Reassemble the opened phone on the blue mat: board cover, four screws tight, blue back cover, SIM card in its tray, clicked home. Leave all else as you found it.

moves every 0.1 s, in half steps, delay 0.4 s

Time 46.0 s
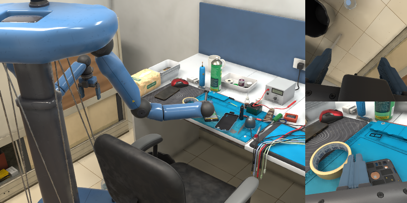C529 R555749689498538593600500502008e478716624 L400753723503600502405503531094e351719662

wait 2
R500494500 L500494500
R500482500e503482500 L500482500e500482500
R500466500e503464500 L500466500e500464500
R500452500e500456500 L500454500e500456500
R499450499e500458500 L499450499e501458501
R499452499e500458500 L500452500e501458501
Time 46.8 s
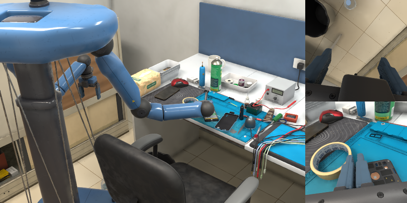C529 R555747689498538593600500502008e478714624 L400751723503600502405503531094e351718662

R500462500e503458500 L500462500e500458500
R499478501e503464500 L500478500e497466497
R499492501
R500498500
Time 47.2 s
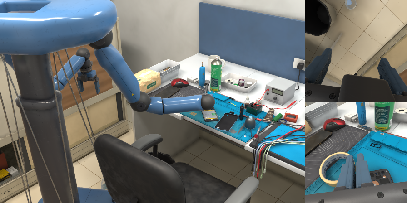C529 R555737689498538593600500502008e477705624 L400740723504600502405503531094e352708662

hold
hold
hold
R479512496474504508514
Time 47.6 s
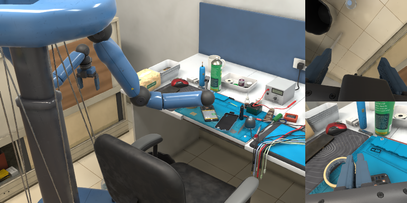C529 R555734689498538593600500502008e478700624 L400738723503600502405503531094e351704661

R456526490448508515500
R448530487438512516500
R451528484439516515500
R452528483438518514500
R451526481438520511500
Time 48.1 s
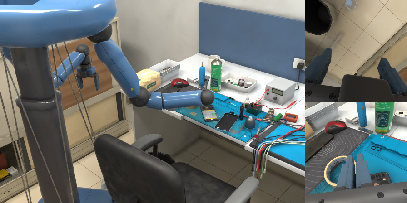C529 R552736688498550587600504500008e473702625 L400738723503600502405503531094e351704662

R452524480438520508500
R452522480438522508500
R454524481441522505500
R461522483449518502500
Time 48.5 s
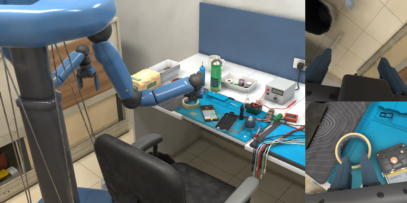C529 R541742685500584554598511483022e465705628 L400738723503600502405503531094e351704662

R477514488470510501500
hold
hold
R500498500500500500500
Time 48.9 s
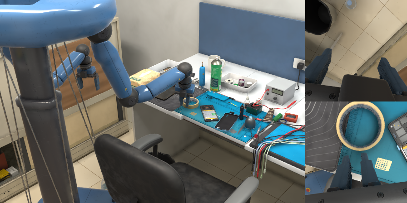C529 R531748680502599512593503464022e463705633 L400738723503600502405503531094e351704662

hold
hold
R500496492497476500500
R499494484496452501500
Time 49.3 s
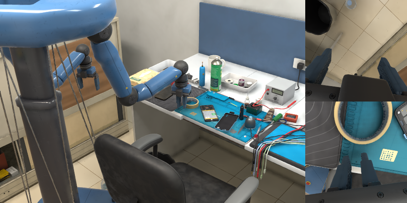C529 R529749679501600504592500461022e462705634 L400738723503600502405503531094e351704662

R499504484496452501500
R500514489496464501500
R500510494497480500500
hold
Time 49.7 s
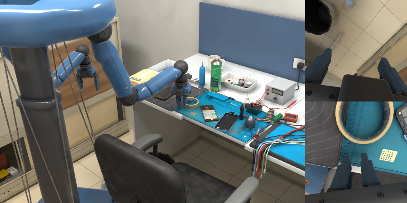C529 R529748678501600502596500473022e463705634 L400738723503600502405503531094e351704662

R499500499
hold
hold
hold
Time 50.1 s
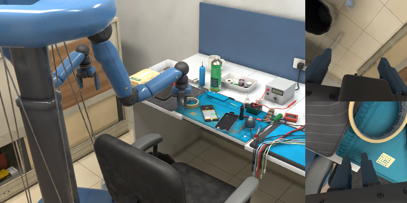C529 R529750676500600500600500495022e462705634 L400738723503600502405503531094e351704662

R500510500
R500520500
R499518501
R500510500
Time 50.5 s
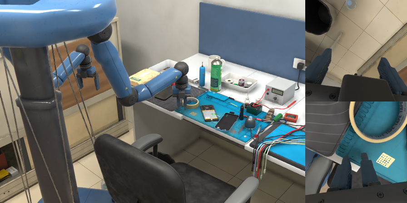C529 R529750676500600500600500495022e462705633 L400738723503600502405503531094e351704662

R500504500
hold
R500500500
hold
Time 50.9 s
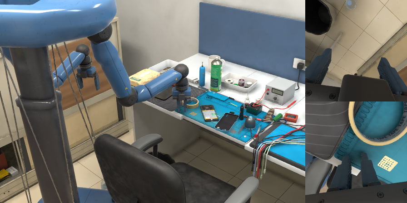C529 R529754676500600500600500495022e462705633 L400738723503600502405503531094e351704662

hold
R504500499
R508500500
R511500500
R513500499
R511500500
R511500500
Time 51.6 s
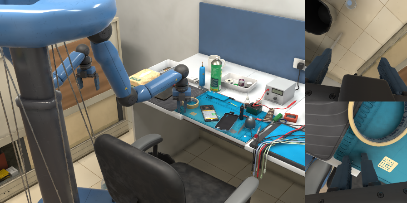C529 R529754676500600500600500495022e463705634 L400738723503600502405503531094e351704662

R510500499
R510500499500500500508
R503496500
R494490500
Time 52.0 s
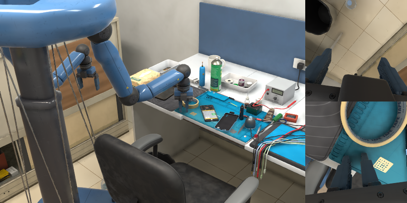C529 R532754676500600500600500495022e464704634 L400738723503600502405503531094e351704662

R490478501
R489468500
R493476499
hold
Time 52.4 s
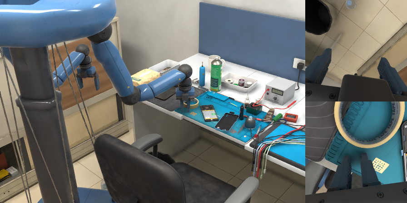C529 R533753676500600500600500495029e465704634 L400738723503600502405503531094e351704662

hold
hold
R500500500500458500492
R500498500500416500500
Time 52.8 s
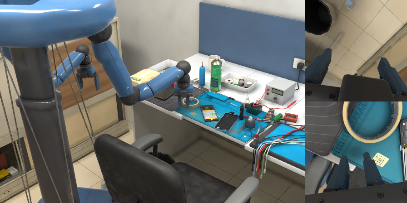C529 R531748676500600500600500495030e464704634 L400738723503600502405503531094e351704662

R501498499500402500500
R503500500500402500500
R503500500500402500500
R501498499499402499500
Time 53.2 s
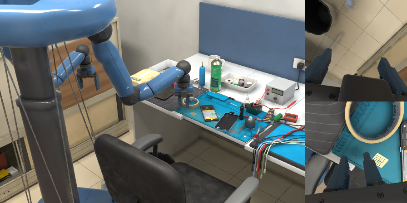C529 R531748676500600500599500517030e464704634 L400738723503600502405503531094e351704662

R501498499499400499500
R501500499499402499500
R501500499500402500500
R501500499500402500500
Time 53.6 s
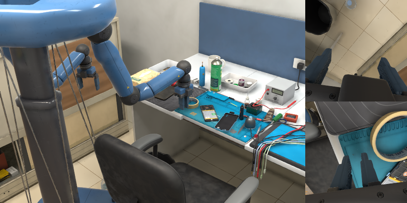C529 R532748676500600500561500579022e465704634 L400738723503600502405503531094e351704662

R501498499499400499500
R501498499499400499500
R501500499499402499500
R501500499499402499500
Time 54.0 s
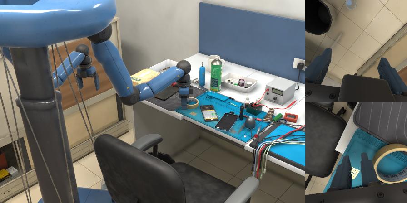C529 R532748676501600500490500600022e465704634 L400738723503600502405503531094e351704662

R501500499497402500500
R503498500497402500500
R503498500499400499500
R501500499499402499500
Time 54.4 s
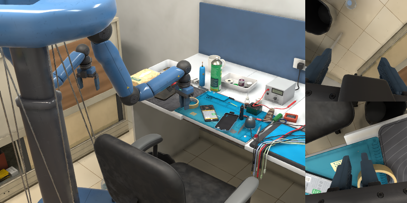C529 R532748676502600500425501566022e464704634 L400738723503600502405503531094e351704662

R501500499499402499500
R501498499499402499500
R501498499496402499500
R500500500496402499500
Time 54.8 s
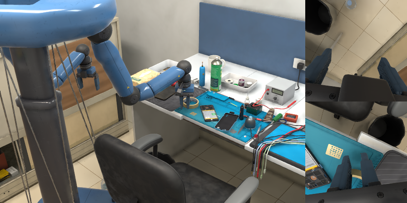C529 R533748676502600500400502496022e465704634 L400738723503600502405503531094e351704662

R500500500497400500500
R501502499499402499500
R501504499499412499500
R501508499497426500500
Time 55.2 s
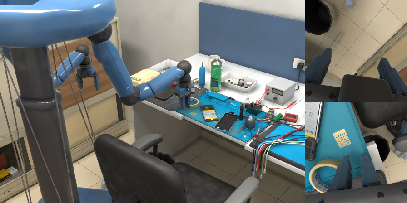C529 R533748675503600500429502430022e465704634 L400738723503600502405503531094e351704662

R501506499499456499500
hold
R500500500500498500500
hold
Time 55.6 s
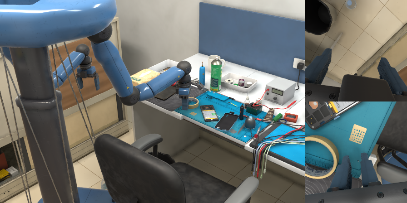C529 R533749675503600500491501400022e465704634 L400738723503600502405503531094e351704662

hold
R499512501500502500488
R499526504500504500500
R499524501
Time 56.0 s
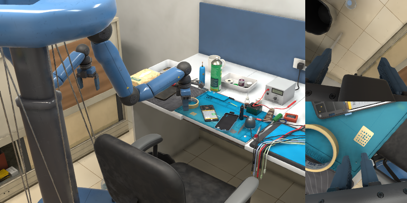C529 R534750675503600500504500400022e465704634 L400738723503600502405503531094e351704662

R500514500
R500506500
hold
R500502500500500500497
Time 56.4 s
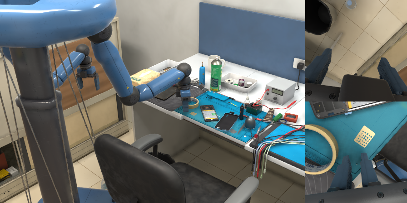C529 R533753676503600500502500400009e464704634 L400738723503600502405503531094e351704662

hold
hold
hold
hold
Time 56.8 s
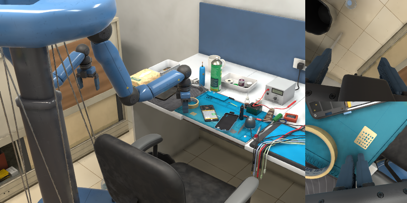C529 R534754676503600500502500400004e464704634 L400738723503600502405503531094e351704662

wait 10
R499502501500500500506
hold
hold
hold
hold
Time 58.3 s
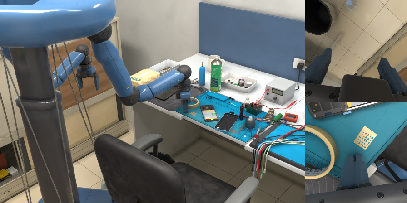C529 R534754676503600500502500400003e464704634 L400738723503600502405503531094e351704662

hold
hold
hold
R500500500
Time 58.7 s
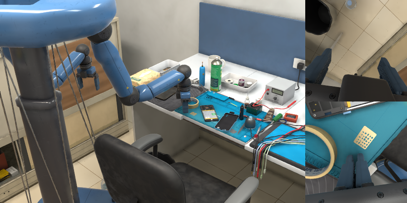C529 R533754676503600500502500400008e464704634 L400738723503600502405503531094e351704662

hold
hold
R499500501
R499502501
hold
R500502500500500500503
R500502500500500500503
R500502500500500500503
R500502500500500500503
R500502500500500500497
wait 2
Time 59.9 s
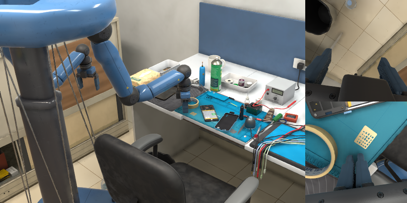C529 R533754676503600500502500400009e464704634 L400738723503600502405503531094e351704662

hold
hold
hold
hold
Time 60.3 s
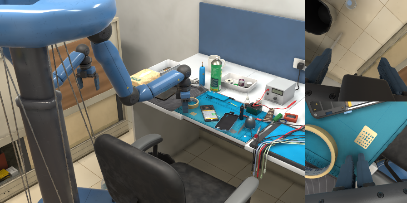C529 R533754676503600500502500400002e464704634 L400738723503600502405503531094e351704662

hold
R499482499
R499466499
R500472500
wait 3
